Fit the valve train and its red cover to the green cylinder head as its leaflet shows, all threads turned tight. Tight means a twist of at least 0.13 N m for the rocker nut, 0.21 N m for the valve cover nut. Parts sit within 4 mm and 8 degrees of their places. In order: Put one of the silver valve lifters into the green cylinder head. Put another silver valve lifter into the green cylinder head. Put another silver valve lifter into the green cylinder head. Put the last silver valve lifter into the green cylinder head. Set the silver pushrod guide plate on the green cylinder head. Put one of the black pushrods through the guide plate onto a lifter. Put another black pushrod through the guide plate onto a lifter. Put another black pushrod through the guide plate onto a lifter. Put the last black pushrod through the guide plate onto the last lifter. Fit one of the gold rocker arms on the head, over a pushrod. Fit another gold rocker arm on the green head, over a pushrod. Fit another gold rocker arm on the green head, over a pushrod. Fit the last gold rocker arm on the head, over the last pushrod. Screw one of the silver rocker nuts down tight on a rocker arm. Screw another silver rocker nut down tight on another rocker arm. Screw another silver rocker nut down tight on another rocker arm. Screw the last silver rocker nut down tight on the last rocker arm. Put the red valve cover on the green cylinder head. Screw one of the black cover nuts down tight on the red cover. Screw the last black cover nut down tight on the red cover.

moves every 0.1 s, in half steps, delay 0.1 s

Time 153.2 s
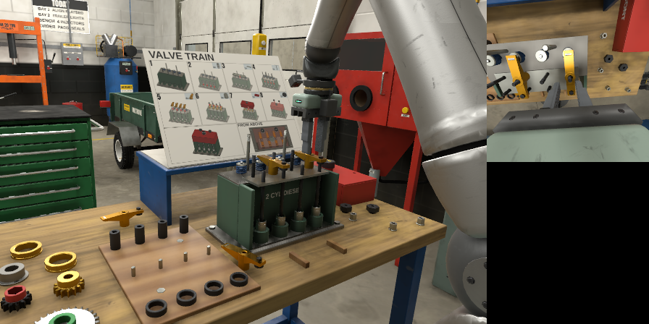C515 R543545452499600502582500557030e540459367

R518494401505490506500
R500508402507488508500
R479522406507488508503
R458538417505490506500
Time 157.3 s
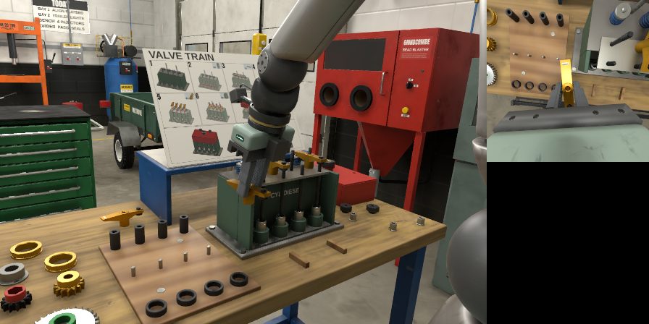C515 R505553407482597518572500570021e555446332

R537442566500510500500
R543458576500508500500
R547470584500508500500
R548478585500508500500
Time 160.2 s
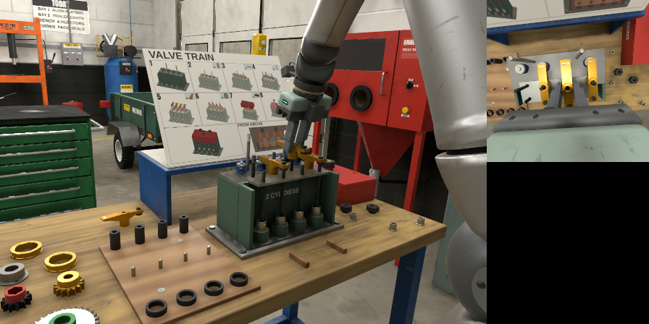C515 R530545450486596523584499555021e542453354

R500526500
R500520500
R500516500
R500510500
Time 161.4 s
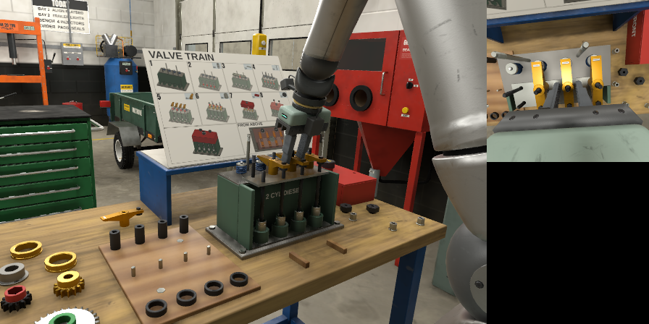C515 R531550450486596523584499555030e541454355

R456440479500484493500
R437438477503478490500
R428436473501476488500
R425436473501476488500
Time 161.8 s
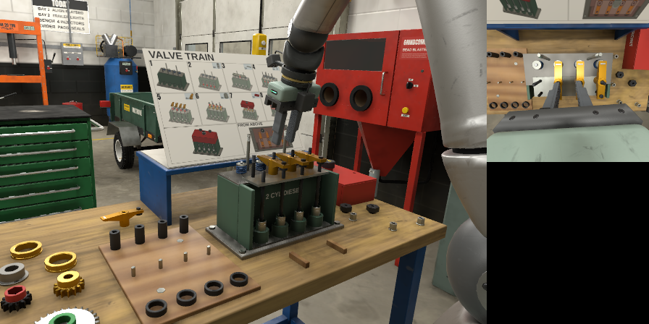C515 R522537445488597522577495564030e543451348

R422436473501474488500
R422436473500474490500
R424438475500474490500
R425438473501474488500
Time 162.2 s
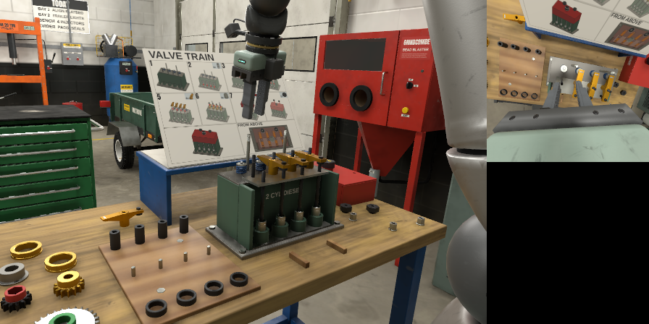C515 R505523439492597521563488577030e542450343

R423436472501474488500
R423436472500474490500e464510500
R424438475500474490500
R419442474499474489500
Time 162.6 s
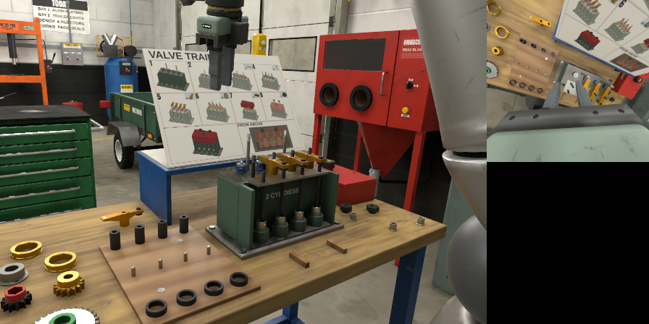C515 R488508433497598521544483588030e536452343

R418448475499472489500
R412472483498466486500
R409500491498460483500
R419542504498460483500
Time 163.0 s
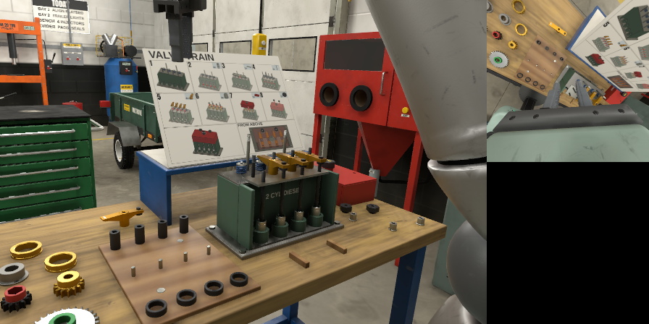C515 R470497428501598520521480596030e525457347

R439572514497464485503
R454588520497468488500
R463596525497472490500
R469596524497474490500
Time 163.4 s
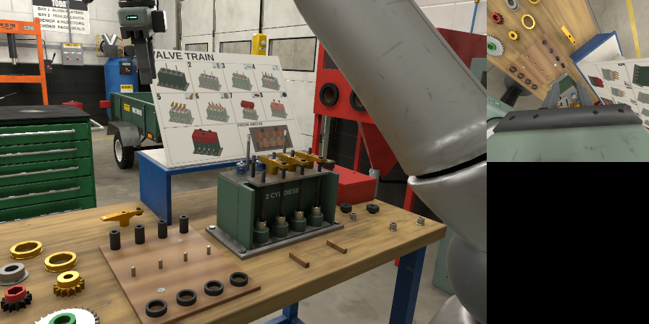C515 R455511430508598519491482598033e512467354

R469596524497474490500
R469598524496474492500
R469596524496476492500
R469594527497476490500
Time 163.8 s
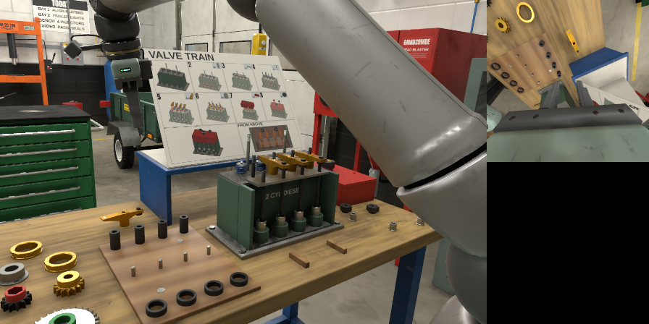C515 R448532435511598518470486594033e505476360

R469596524497474490500e459562527
R470596523494474491500
R467596523494474491500
R469594524496476492500
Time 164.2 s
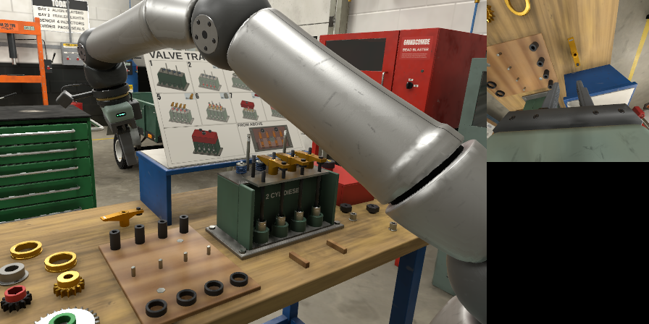C515 R441554441516597517452492587033e496490367

R470590523496476492500
R475574519496480492500
R483556515496486495500
R491528508
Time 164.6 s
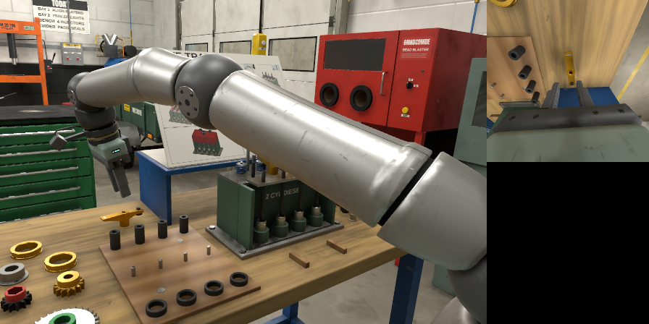C515 R435573445519597517437499577033e491511375

hold
hold
R502514501
R504530501
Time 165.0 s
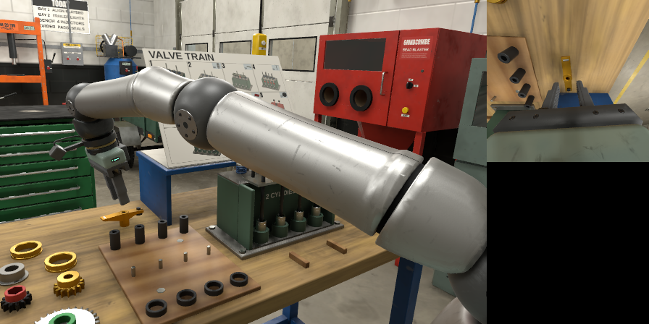C515 R434577447519597517435500576033e490516377

R504536501
R503534502
R505534504
R503528502
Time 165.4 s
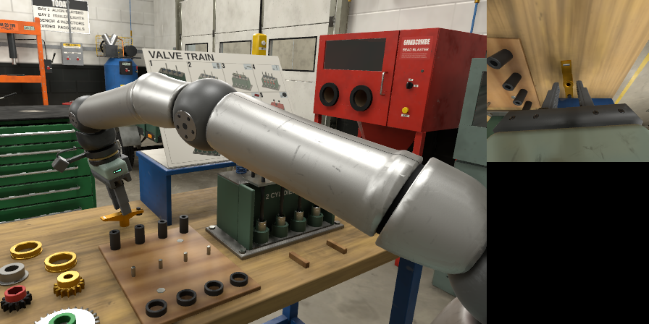C515 R434584447519597517435500576033e490516377

R502516501
R500506500500500500467
R500500500
hold
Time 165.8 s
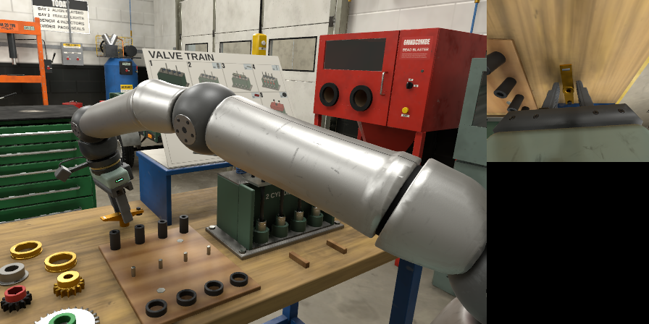C515 R435588447519597517435500576021e490517377

hold
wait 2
R500494500
R501474498500502500500
R506452492500506500500
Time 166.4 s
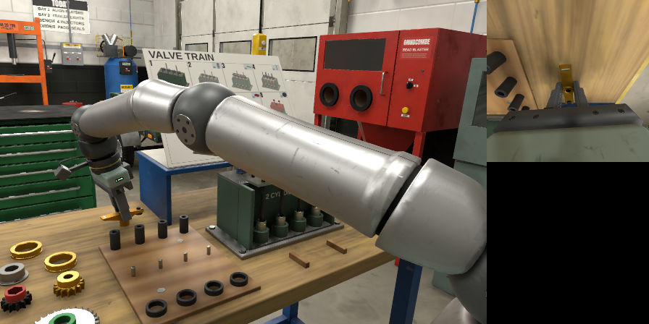C515 R435587447520597516435500576021e490517377

R520440467500522503500
R537440442500540507500
R548436431498552509500
R555434431497558508500e530398445
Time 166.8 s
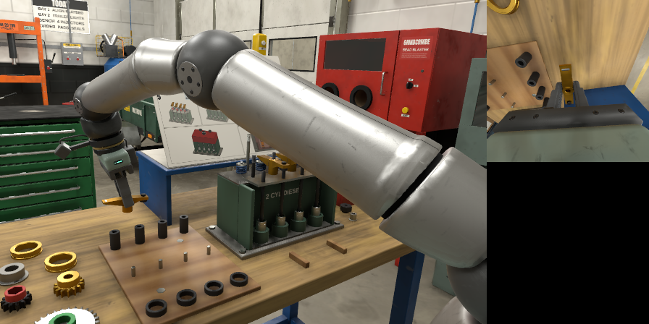C515 R441574438519597512453498588021e492501371

R567434443496560505500
R576436457495562504500
R585440477495560504500
R592442492496556502500
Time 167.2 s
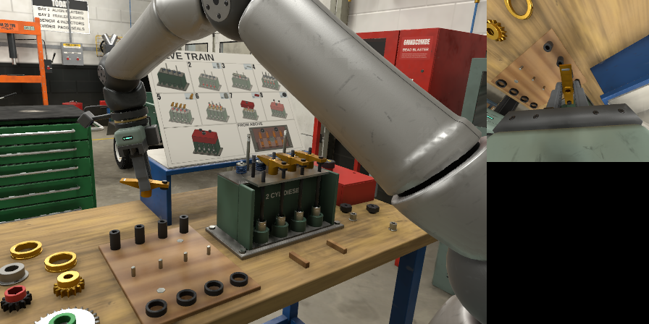C515 R456560427517598502498499600021e501480361

R595446504496552499500
R595450514495550496500
R595452517495552496500
R597452518495552496500
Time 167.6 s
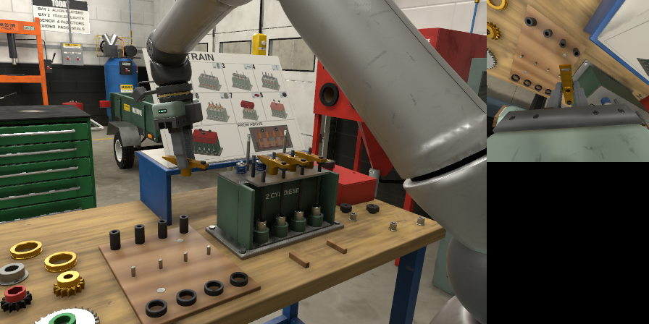C515 R477548428516598492537501593021e512469358

R597450518496552495500e532480501
R594452519498552493500
R591456516496548492500
R583464516495542494500
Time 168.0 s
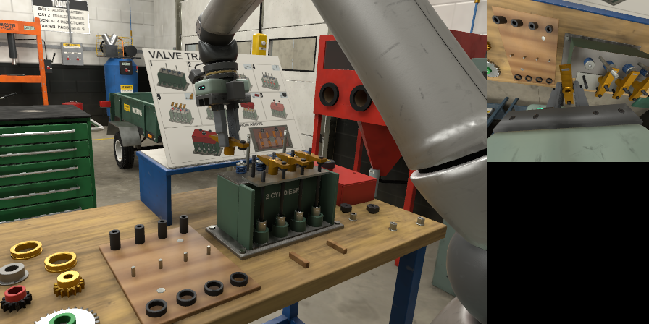C515 R498538432515597483571501571021e520464359

R554490511496530495500
R526514505498516496500
R509516502
R502506501
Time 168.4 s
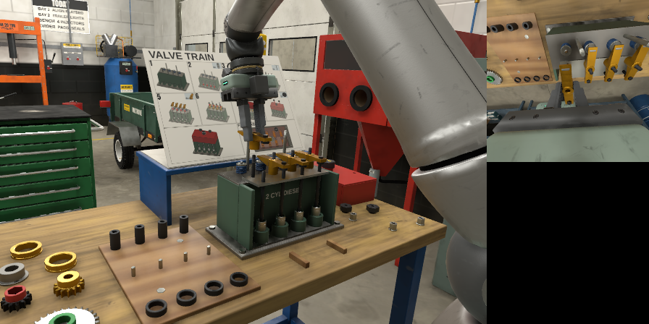C515 R509537434514596478583500556021e523463361

hold
hold
R498500499
R498504499
R499506502
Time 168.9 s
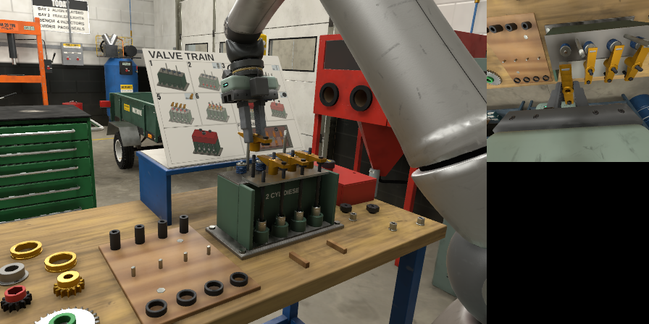C515 R508537434515597478583500556021e523463361

R499508502
R499508502501500498500
R500508500
R500508500
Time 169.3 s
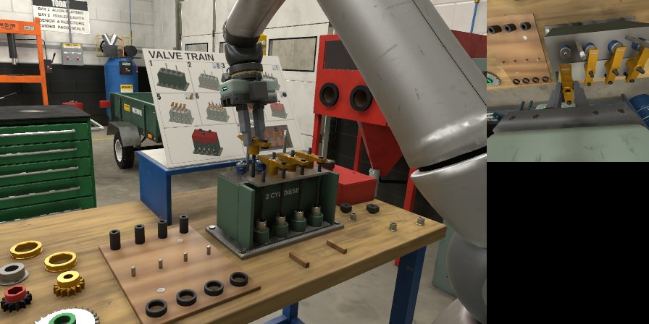C515 R508539435515596479583499556021e523464362

R500508500
R500508500
hold
hold
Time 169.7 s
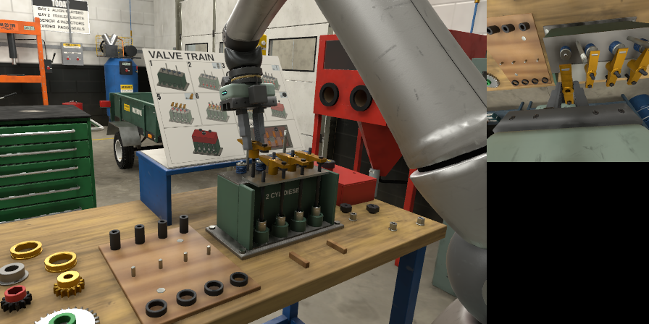C515 R508541435515596479583499556021e522464362

hold
R500512500
R500524500
R500528500
R500528500
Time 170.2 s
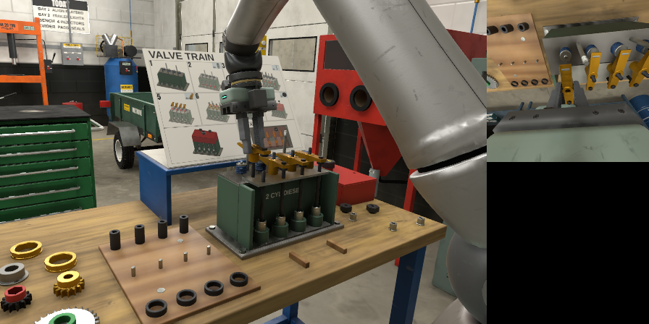C515 R508544435515596479583499556021e522465362

R500528500
R500526500
R500520500
R498516499
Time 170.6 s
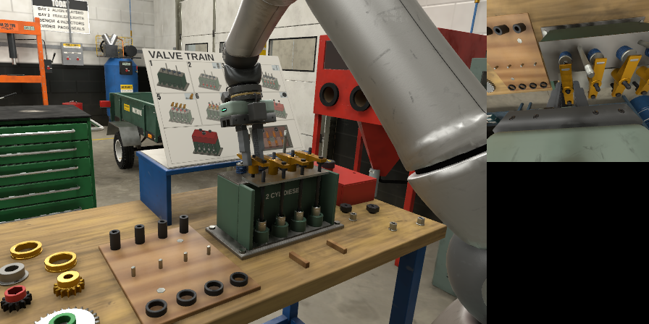C515 R508550435515596479583499556021e521466364

R498510499
R500504500500500500510
R500504500500500500509
hold
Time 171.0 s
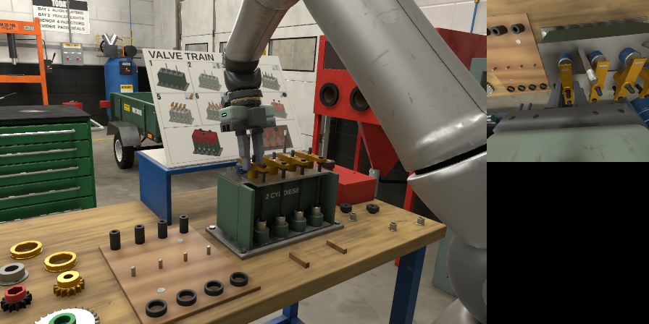C515 R508552435515597479583499556022e520466364

hold
R500496500
R498476503
R498454503
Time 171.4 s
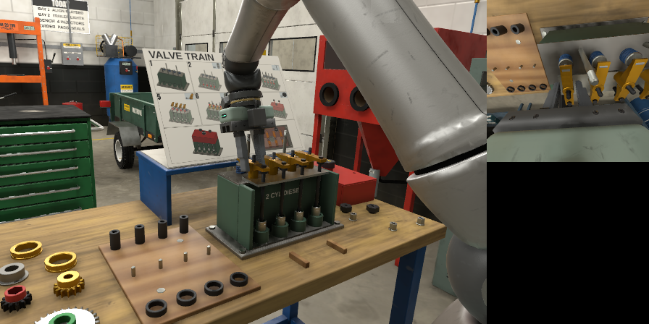C515 R508552435515596479583499556030e520467364

R512440484502496504500e520474470
R531438469504492505500
R556448495505490506500
R574466539505490506500
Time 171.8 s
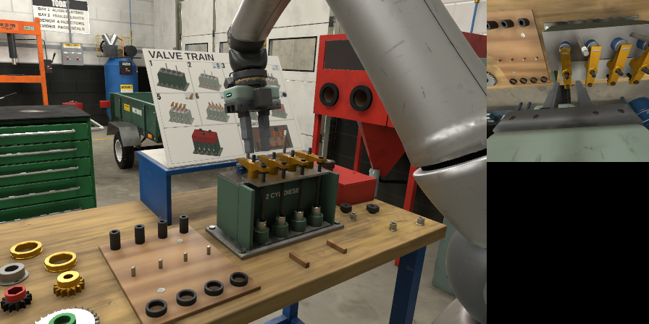C515 R511540431514597481581500558030e525461358

R576482568504492505500
R572492580504492505500
R568500585505492504500
R567502587505492504500
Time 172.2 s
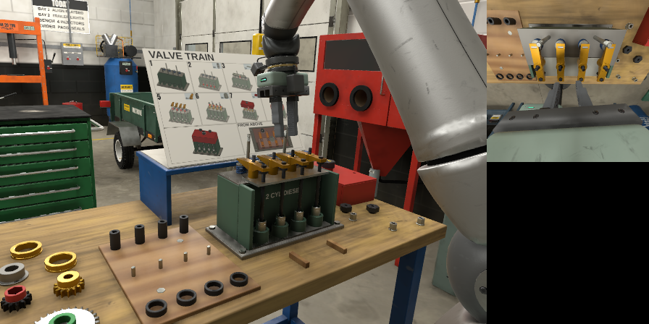C515 R527535444510598485577502564030e531462365

R564506587506492505500
R563516589506492505500
R560530583506492505500e519548570
R554548581506490505500
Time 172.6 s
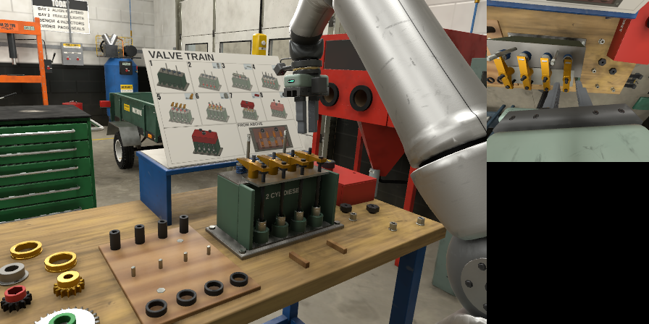C515 R542536463508599489573502569030e536470380

R544566574508490506500
R537580564508490506500
R526592552506492505500
R516600545506492505500
